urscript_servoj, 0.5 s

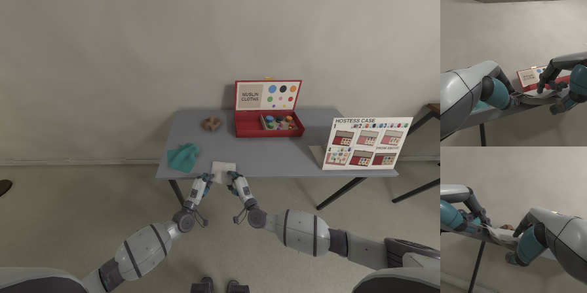R joints 30 45 -77 104 -80 -48 139, 544 -51 -8, 67 47 -58, 65 0 76, 29, tips 21 24 154, 22 92 154, 9 55 93. L joints 8 35 -47 101 -112 -36 150, 541 48 16, 77 -46 -44, -50 -1 -87, 0, tips 21 -47 155, 25 -68 156, 9 -56 79. Torso joints 554. Base. Head 0 48. Camera 126 0 733, 67 0 -74, 0 -100 0
servoj([0.5257, 0.7820, -1.3409, 1.8089, -1.4009, -0.8455, 2.4334]) # right
rq_move(194) # right
set_thumb([0.021, 0.024, 0.154]) # right
set_index([0.022, 0.092, 0.154]) # right
set_middle([0.009, 0.055, 0.093]) # right
servoj([0.1415, 0.6048, -0.8181, 1.7701, -1.9581, -0.6218, 2.6130]) # left
rq_move(255) # left
set_thumb([0.021, -0.047, 0.155]) # left
set_index([0.025, -0.068, 0.156]) # left
set_middle([0.009, -0.056, 0.079]) # left
set_torso([0.554])
set_base([0.000, 0.000, 0.0000])
set_head([0.0004, 0.8366])

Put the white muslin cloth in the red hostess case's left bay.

servoj([0.5395, 0.7710, -1.3317, 1.7860, -1.3937, -0.8268, 2.4419]) # right
rq_move(195) # right
set_thumb([0.022, 0.024, 0.154]) # right
set_index([0.021, 0.090, 0.154]) # right
set_middle([0.008, 0.054, 0.093]) # right
servoj([0.1514, 0.6016, -0.8135, 1.7683, -1.9488, -0.6103, 2.6085]) # left
set_thumb([0.022, -0.063, 0.149]) # left
set_index([0.027, -0.052, 0.150]) # left
set_middle([0.009, -0.055, 0.079]) # left
set_base([0.000, 0.000, 0.0001])
set_head([0.0020, 0.8364])
